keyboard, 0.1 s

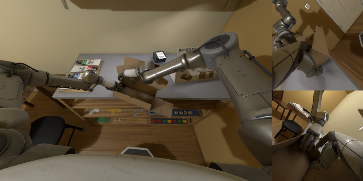R -80 565 505, -27 96 12, -95 -28 13, 55, tips 12 11 134, 24 66 132, 7 98 136, -12 91 131. L -160 636 474, 30 94 20, -94 25 23, 40, tips 14 -23 134, 25 -79 135, 6 -79 136, -12 -79 131. Base. Head 5 53. Camera 1491, 0 80 60, 100 0 0

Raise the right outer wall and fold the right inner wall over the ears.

R> d22 r7 s4 k1 e2 j1 z9 index 0 2 0 L> d1 r11
